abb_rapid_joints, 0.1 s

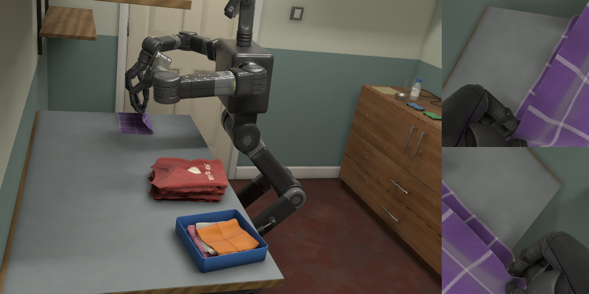R joints 78 73 -76 124 70 -72 41, 402 -278 103, -20 -3 -98, 96 21 -20, 0, tips 16 46 121, 22 57 125, 4 55 123, -13 52 122, -27 54 109. L joints 87 12 -88 108 59 -93 72, 399 -43 102, -15 19 -97, -92 33 21, 0, tips 15 -42 125, 23 -52 126, 4 -49 127, -13 -47 122, -28 -49 110. Torso joints 276. Base. Camera 593 1815 784, -26 -88 -40, -96 23 13
T_ROB_R: MoveAbsJ [77.7,72.7,-76.2,124.5,70.0,-71.8,41.4], vmax, fine, tool0;
T_ROB_R: g_MoveTo 0.0;
T_ROB_R: Set_thumb [15.8,45.6,121.1];
T_ROB_R: Set_index [21.8,56.7,125.1];
T_ROB_R: Set_middle [4.1,55.1,123.4];
T_ROB_R: Set_ring [-12.5,51.7,121.8];
T_ROB_R: Set_little [-27.1,54.4,109.2];
T_ROB_L: MoveAbsJ [87.1,12.0,-87.6,108.2,59.0,-92.7,72.0], vmax, fine, tool0;
T_ROB_L: g_MoveTo 0.0;
T_ROB_L: Set_thumb [14.8,-41.6,124.7];
T_ROB_L: Set_index [22.6,-51.5,126.0];
T_ROB_L: Set_middle [4.2,-49.0,126.6];
T_ROB_L: Set_ring [-12.9,-46.8,121.7];
T_ROB_L: Set_little [-27.5,-48.7,109.7];
Set_torso [276.2];
Set_base [0.0,0.0,0.0];

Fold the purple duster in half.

T_ROB_R: MoveAbsJ [78.9,70.5,-79.6,120.4,70.2,-70.0,40.2], vmax, fine, tool0;
T_ROB_R: Set_thumb [17.3,55.1,116.9];
T_ROB_R: Set_index [20.0,46.9,121.6];
T_ROB_R: Set_middle [4.3,53.4,122.7];
T_ROB_R: Set_ring [-12.6,51.7,121.8];
T_ROB_R: Set_little [-27.2,54.3,109.2];
T_ROB_L: MoveAbsJ [85.8,12.0,-88.2,104.5,58.4,-90.6,70.1], vmax, fine, tool0;
T_ROB_L: Set_thumb [17.6,-63.8,115.4];
T_ROB_L: Set_index [19.8,-38.0,120.5];
T_ROB_L: Set_middle [4.7,-41.4,122.5];
Set_base [0.0,-0.1,0.0];
